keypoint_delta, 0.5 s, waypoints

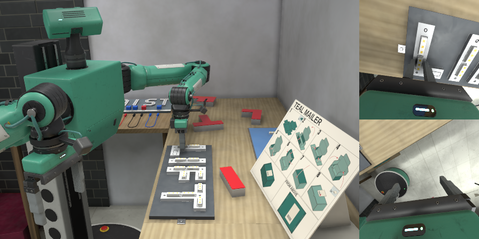R -260 384 603, 0 100 0, -36 0 -93, 110. L -12 572 1289, 1 100 0, -7 0 -100, 23. Base. Camera 606, -1 34 94, 100 4 0

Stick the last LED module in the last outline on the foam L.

R500500500500500500500500500 L520468507501499500501499500 B500500500
